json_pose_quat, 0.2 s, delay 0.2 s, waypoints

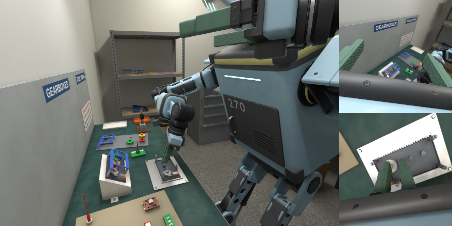R 393 -105 76, 34 -8 -94, -20 -98 1, 16. L 403 202 499, 56 -83 -7, -83 -55 -6, 110. Base. Camera 560 470 460, -30 -91 -30, -95 32 -2
{"right": {"position": [0.393, -0.105, 0.076], "rotation": [0.021, 0.979, -0.101, 0.175], "gripper": 0.016}, "left": {"position": [0.403, 0.202, 0.499], "rotation": [0.304, 0.635, -0.362, 0.611], "gripper": 0.110}, "base": [0.000, 0.000, 0.000]}

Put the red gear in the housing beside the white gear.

{"right": {"position": [0.400, -0.154, 0.082], "rotation": [0.020, 0.980, -0.105, 0.170]}, "left": {"position": [0.403, 0.201, 0.499], "rotation": [0.304, 0.636, -0.361, 0.611]}, "base": [-0.001, 0.000, 0.000]}
